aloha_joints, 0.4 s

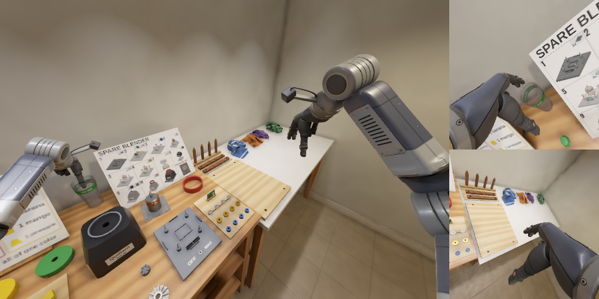R joints 32 101 -50 74 64 -102 33, 584 -188 379, 0 0 -100, 100 0 0, 96, tips 15 -12 123, 24 105 124, 6 106 125, -10 40 66, -21 39 60. L joints 70 82 -63 61 42 -72 37, 544 647 204, 8 11 -99, -61 -78 -13, 96, tips 15 12 123, 24 -105 124, 6 -106 125, -10 -40 66, -22 -39 60. Torso joints 605. Base. Camera 124 10 612, 86 8 -50, 9 -100 0
[1.223, 1.424, -1.106, 1.072, 0.735, -1.262, 0.651, 1.00, 0.015, 0.012, 0.123, 0.024, -0.105, 0.124, 0.006, -0.106, 0.125, -0.010, -0.040, 0.066, -0.022, -0.039, 0.060, 0.554, 1.758, -0.867, 1.284, 1.113, -1.786, 0.582, 1.00, 0.015, -0.012, 0.123, 0.024, 0.105, 0.124, 0.006, 0.106, 0.125, -0.010, 0.040, 0.066, -0.021, 0.039, 0.060, 0.605, 0.000, 0.000, 0.000]

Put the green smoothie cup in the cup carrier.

[1.097, 1.454, -1.086, 0.710, 0.774, -1.069, 0.487, 1.00, 0.015, 0.012, 0.123, 0.024, -0.106, 0.124, 0.005, -0.106, 0.125, -0.010, -0.040, 0.066, -0.021, -0.039, 0.061, 0.554, 1.760, -0.866, 1.284, 1.114, -1.788, 0.582, 1.00, 0.015, -0.012, 0.123, 0.023, 0.106, 0.124, 0.006, 0.106, 0.125, -0.010, 0.040, 0.066, -0.021, 0.039, 0.059, 0.605, 0.000, 0.000, 0.000]
